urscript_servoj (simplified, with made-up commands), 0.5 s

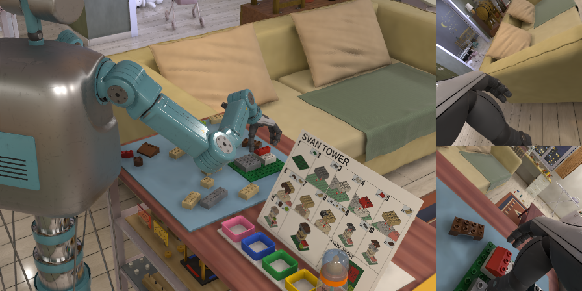R joints 15 46 -2 92 21 -72 45, 487 -521 866, 0 0 -100, 77 -64 0, 74, tips 15 2 124, 21 92 125, 4 92 125. L joints 54 17 -37 81 20 -81 32, 625 161 947, 0 0 -100, -100 0 0, 73, tips 15 -3 124, 21 -91 125, 4 -91 125. Torso joints 338. Base. Camera -1199 -839 1852, 83 23 -50, 27 -96 1
right: servoj([0.2651, 0.8107, -0.0379, 1.6049, 0.3729, -1.2568, 0.7812])
right: rq_move(57)
right: set_thumb([0.015, 0.002, 0.124])
right: set_index([0.021, 0.092, 0.125])
right: set_middle([0.004, 0.092, 0.125])
left: servoj([0.9438, 0.2948, -0.6483, 1.4147, 0.3563, -1.4085, 0.5591])
left: rq_move(60)
left: set_thumb([0.015, -0.003, 0.124])
left: set_index([0.021, -0.091, 0.125])
left: set_middle([0.004, -0.091, 0.125])
set_torso([0.338])
set_base([0.000, 0.000, 0.0000])

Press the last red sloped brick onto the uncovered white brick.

right: servoj([0.1543, 0.8778, -0.0235, 1.7810, 0.5335, -1.1968, 0.6089])
right: rq_move(54)
right: set_thumb([0.015, 0.001, 0.124])
right: set_index([0.021, 0.093, 0.125])
left: servoj([0.9435, 0.2946, -0.6484, 1.4137, 0.3562, -1.4077, 0.5590])
left: set_thumb([0.015, -0.002, 0.124])
